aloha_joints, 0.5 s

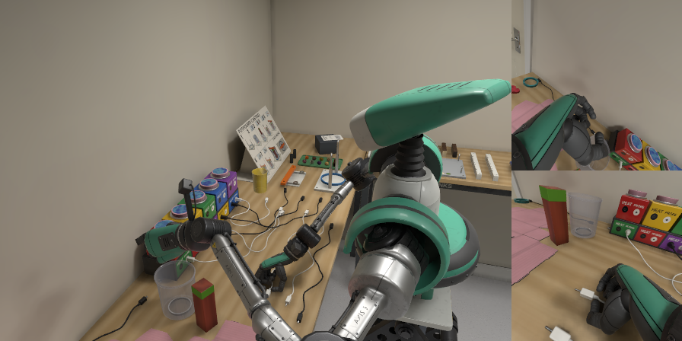R joints 45 49 -87 119 8 -46 98, 375 -17 -3, -2 45 -89, 100 7 2, 8, tips 17 30 106, 18 63 108, 6 43 74, -10 40 66, -22 39 60. L joints 54 78 -41 121 58 -49 116, 546 241 358, 50 -73 -46, -76 -63 17, 15, tips 18 -26 107, 17 -68 107, 6 -43 74, -10 -40 67, -21 -39 60. Torso joints 346. Base. Camera 30 893 895, 34 -84 -43, -93 -36 -4
[0.946, 1.354, -0.722, 2.106, 1.015, -0.856, 2.018, 0.16, 0.018, -0.026, 0.107, 0.017, -0.068, 0.107, 0.006, -0.043, 0.074, -0.010, -0.040, 0.067, -0.021, -0.039, 0.060, 0.789, 0.857, -1.518, 2.076, 0.141, -0.811, 1.711, 0.09, 0.017, 0.030, 0.106, 0.018, 0.063, 0.108, 0.006, 0.043, 0.074, -0.010, 0.040, 0.066, -0.022, 0.039, 0.060, 0.346, 0.000, 0.000, 0.000]

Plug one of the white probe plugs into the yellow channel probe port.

[0.947, 1.352, -0.722, 2.105, 1.015, -0.857, 2.017, 0.16, 0.018, -0.026, 0.107, 0.017, -0.068, 0.107, 0.006, -0.043, 0.074, -0.010, -0.040, 0.067, -0.021, -0.040, 0.059, 0.787, 0.854, -1.523, 2.060, 0.137, -0.792, 1.703, 0.00, 0.018, 0.038, 0.103, 0.020, 0.053, 0.104, 0.006, 0.043, 0.069, -0.010, 0.040, 0.062, -0.020, 0.040, 0.055, 0.346, 0.000, 0.000, 0.000]
